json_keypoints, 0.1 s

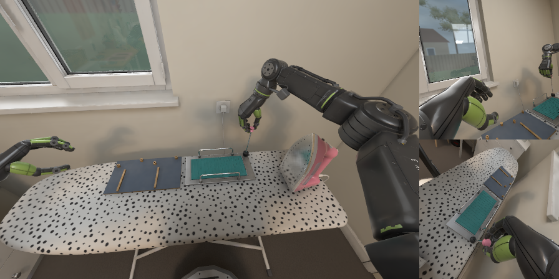R 575 -228 1040, 0 -32 -95, -3 95 -32, 8, tips 14 36 124, 21 64 125, 4 53 125, -13 53 121, -28 56 109. L 427 373 1096, 37 -68 -63, -79 14 -60, 36, tips 15 -22 124, 21 -73 126, 4 -72 125, -13 -73 121, -28 -75 109. Base. Head -6 43. Camera 107 -7 1432, 73 -7 -68, -10 -100 0
{"right": {"points": [575.2, -189.9, 1154.3, 575.6, -240.8, 1044.8, 574.8, -214.7, 1036.1], "thumb": [13.8, 35.8, 124.3], "index": [21.5, 63.7, 125.3], "middle": [4.4, 53.0, 124.9], "ring": [-12.7, 53.1, 121.5], "little": [-27.8, 56.0, 109.1]}, "left": {"points": [382.4, 454.1, 1172.2, 404.9, 376.3, 1079.4, 448.7, 368.7, 1113.0], "thumb": [14.9, -21.6, 124.1], "index": [20.7, -72.5, 125.6], "middle": [3.8, -72.2, 125.3], "ring": [-12.8, -73.1, 121.1], "little": [-27.7, -74.7, 108.8]}, "base": [0.0, 0.0, 0.000], "head": [-0.098, 0.750]}

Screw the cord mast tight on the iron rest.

{"right": {"points": [589.0, -193.2, 1153.2, 568.1, -235.7, 1042.5, 576.5, -218.7, 1036.1], "thumb": [16.8, 48.9, 120.4], "index": [20.7, 57.1, 123.4], "middle": [4.6, 52.6, 124.9], "ring": [-12.7, 53.0, 121.5], "little": [-27.8, 56.3, 109.1]}, "left": {"points": [382.1, 454.5, 1172.0, 404.6, 376.7, 1079.1, 448.5, 369.1, 1112.9], "thumb": [15.0, -21.5, 124.1], "index": [20.6, -71.9, 124.8], "middle": [3.8, -72.3, 125.3], "little": [-27.8, -74.8, 108.8]}, "base": [-0.1, 0.0, 0.000], "head": [-0.100, 0.750]}
